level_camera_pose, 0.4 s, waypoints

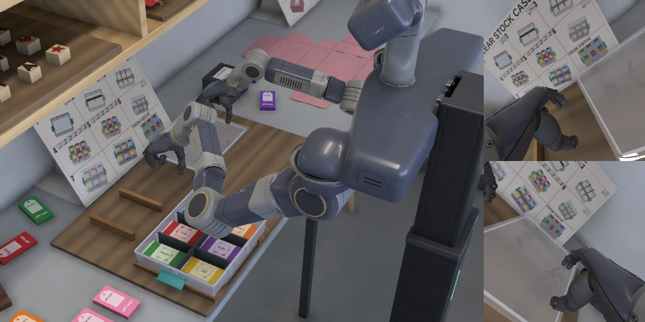R -79 1112 1632, -3 100 6, -92 -5 39, 66, tips 15 6 125, 23 88 125, 7 87 126, -10 40 66, -21 39 60. L -204 1127 1410, -1 100 1, 91 1 -42, 66, tips 15 -6 124, 24 -88 126, 6 -88 125, -10 -40 66, -21 -39 59. Base. Camera 1188, 0 62 79, 100 0 0
R480778658497600506408495539066t500500500i500500500m500500500r500500500l500500500 L449782603499600501591501458066t500500500i500500500m500500500r500500500l500500500 B500500500

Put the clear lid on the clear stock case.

R485783677499600501418498557066r500499499l499500500 L448784612498600501592502461066t500501500
